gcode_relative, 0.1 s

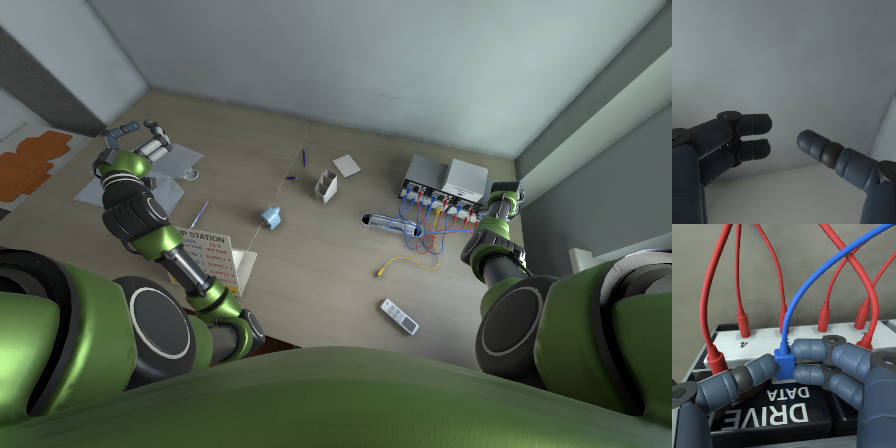R 569 -645 847, 21 -2 -98, 37 93 6, 9, tips 0 -13 128, 12 14 130, -12 14 130. L 536 436 1347, 99 -10 13, 8 99 11, 19, tips 0 19 129, 12 -18 131, -12 -18 130. Base. Head 0 62. Camera 94 1 1690, 47 0 -88, 0 -100 0

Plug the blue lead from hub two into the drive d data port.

T1 G91 G1 X-2.8 Y1.8 Z-0.2 A0.0 B0.0 C0.0 S0.0
T2 G91 G1 X0.6 Y-0.4 Z-0.1 A0.0 B0.0 C0.0 S19.6
